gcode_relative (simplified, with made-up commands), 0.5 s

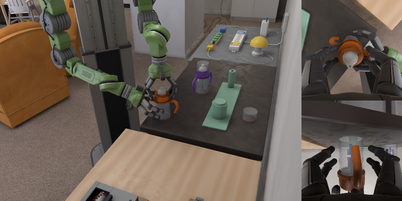R 399 137 869, 42 79 -45, -88 47 0, 82, tips 19 -49 146, 18 49 146, -18 48 147, -18 -49 146. L 403 140 935, 0 0 -100, -23 -97 0, 68, tips 18 42 147, 18 -42 146, -18 -43 147, -18 41 146. Base. Camera 1322 -171 1516, -81 23 -53, 31 95 -7

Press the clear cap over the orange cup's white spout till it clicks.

T1 G91 G1 X-18.4 Y-35.9 Z20.7 A0.0 B0.0 C0.0 S82.8
T2 G91 G1 X52.2 Y15.2 Z46.2 A0.0 B-0.1 C1.0 S49.3
T2 M100 (thumb) 0.1 -10.4 -1.6
T2 M100 (index) 0.0 15.9 -0.7
T2 M100 (middle) 0.0 14.5 -1.1
T2 M100 (ring) 0.0 -14.8 -0.8
